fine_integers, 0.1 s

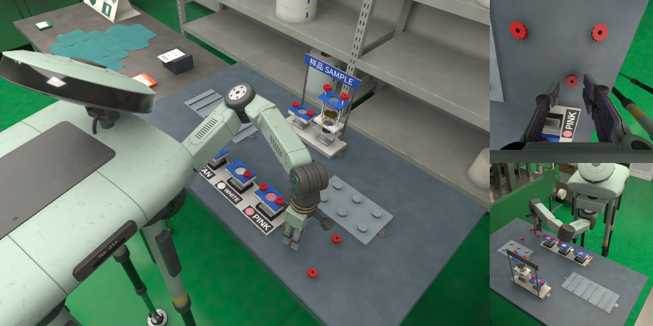R 387 -353 57, 0 1 -100, -100 3 0, 41. Base. Camera -110 -538 899, 55 40 -73, 59 -81 0
38657,-35314,5710,-21802,22568,56,4148,0,0,0

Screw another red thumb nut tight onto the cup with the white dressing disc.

38612,-35308,5507,-21907,22561,8,4149,3,2,0
